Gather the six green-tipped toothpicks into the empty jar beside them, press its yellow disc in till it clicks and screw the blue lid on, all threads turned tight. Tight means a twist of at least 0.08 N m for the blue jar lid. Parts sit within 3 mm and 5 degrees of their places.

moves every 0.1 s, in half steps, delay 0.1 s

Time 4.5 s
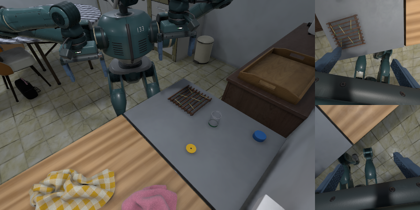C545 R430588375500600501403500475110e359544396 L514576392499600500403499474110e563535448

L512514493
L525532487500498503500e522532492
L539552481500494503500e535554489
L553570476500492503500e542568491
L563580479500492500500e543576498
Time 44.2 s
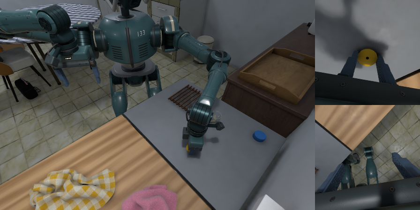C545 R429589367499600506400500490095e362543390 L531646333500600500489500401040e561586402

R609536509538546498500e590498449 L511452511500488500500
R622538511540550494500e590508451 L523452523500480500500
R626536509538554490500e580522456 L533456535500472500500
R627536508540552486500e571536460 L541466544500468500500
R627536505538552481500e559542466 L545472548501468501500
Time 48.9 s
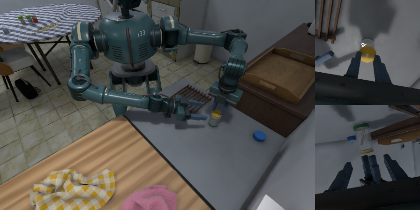C545 R546627366597524502498500600070e421595370 L562627366500600500578500438018e588579436

hold
hold
L500502500
L499508501
L499514501
L500516500
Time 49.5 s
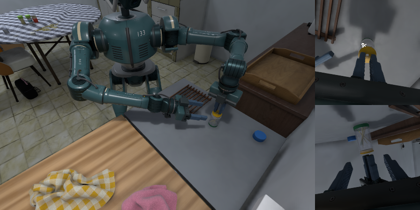C545 R546627366597524502498500600070e421595370 L562628366500600500578500438011e588579436

L499516499
L499518499
L500526500
L500530500
L500534500
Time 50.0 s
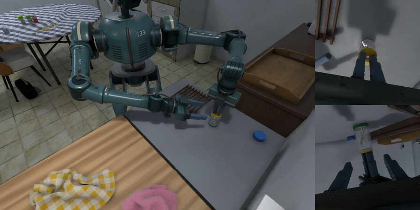C545 R546626366597524502498500600070e421596370 L562630366500600499578499438011e588580437

hold
hold
L503506500501494501500
L510480496501482501540
L535464484500454500540
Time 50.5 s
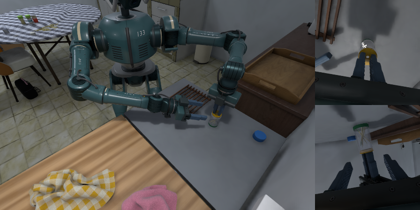C545 R547627366597524502498500600070e420596370 L563629365500600500582500443013e588580436

L559464474500430500540
L576488466500416500540
L583510461500410500533
L587518460499406499500e489496475
L589520461499408499500
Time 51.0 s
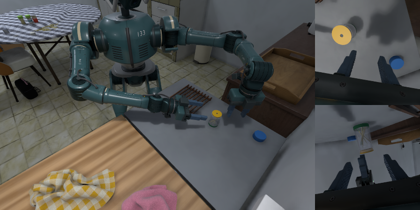C545 R546627366597524502498500600070e421595370 L583626356500600501598500518051e585579431

L587518460499410499500
L586520461499410499500
L573520466499420499500
L558520473499434499500
L549522476500440497500
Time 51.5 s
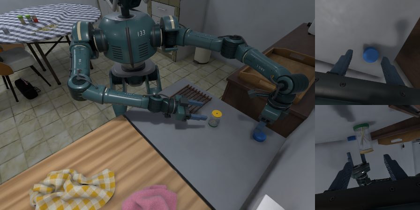C545 R546627366597524502498500600070e421595370 L604632347499600500557500582064e577580418

L534532483500448497500
L518538490499460499500
L508526497499478499500
hold
R500500500
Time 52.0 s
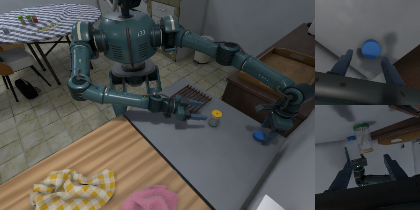C545 R546627366597524502498500600070e421595370 L609638345500600500530500595064e572582411

hold
L499504501500500500496
L496518510
L493534516
L497540511
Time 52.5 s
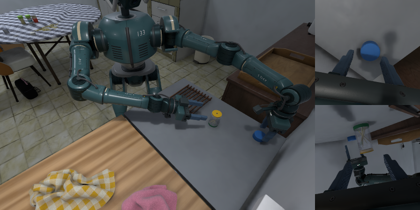C545 R547627366597524502498500600070e421595370 L608642347500600500530500595060e575584415

L499534504
L500518500
L500504500500500500482
hold
hold
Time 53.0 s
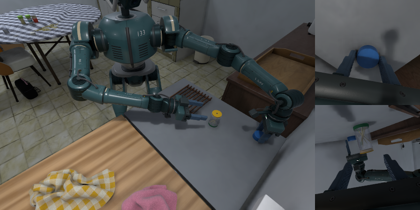C545 R546627366597524502498500600070e421595370 L608646348500600500530500595047e576586416

hold
R503504500500500500490 L500494500
R513518499 L500468500500498500500
R524534498 L492442503500492500500
R538544498 L466428511500478500500e524462535
R548546500 L436432522500464500500
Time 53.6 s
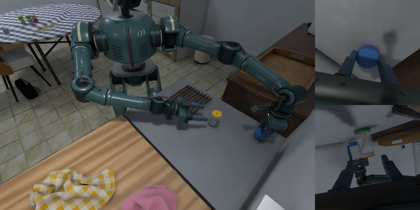C545 R550632366597524502498500600060e426603374 L606638348500600500526500597047e579581420

R550538501 L410446532501454501500
R545526500 L391462536501448501500
R537516500 L386470536501446501500
R530512501 L384470537500444503500
R516506501 L387470537500446503500
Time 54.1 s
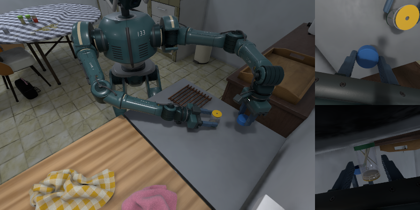C545 R562640366597524503497500600060e439611382 L580625356501600500480501598047e586577432

R506502500500500500470 L394476536501448501500
L422496524501454501500e499490499
L452514514501462501500
L477514506500478503500
hold
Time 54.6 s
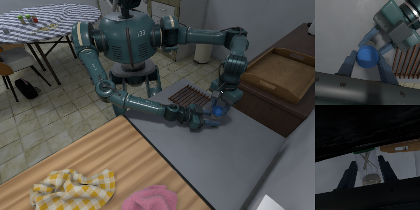C545 R564640366597524503497500600042e440611383 L559623363501600500442500582047e586576433

hold
hold
hold
L509502506
L516506510
L516510510
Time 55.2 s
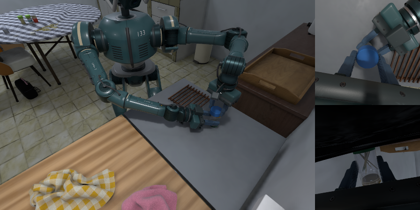C545 R564640366597524503497500600041e440611383 L560624364500600500441500581047e587576435

L510512507
L506514503
L501516501
L500516500
L500516500
